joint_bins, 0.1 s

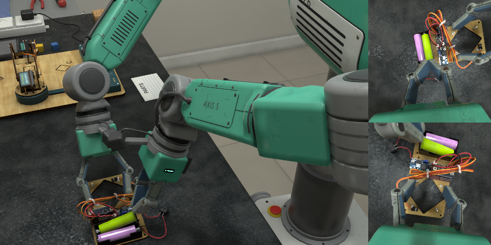R joints 103 -19 30 50 5 -44 103, 570 149 777, -6 50 -87, 99 13 1, 65. L joints 107 39 58 117 -115 -64 -86, 519 223 811, 42 6 -91, 13 -99 0, 0. Torso joints 226. Base. Camera 550 752 1371, -17 -79 -59, -98 21 0

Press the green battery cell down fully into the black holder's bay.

128 128 128 128 128 128 128 138 127 128 128 127 127 129 128 0 128 128 128 128
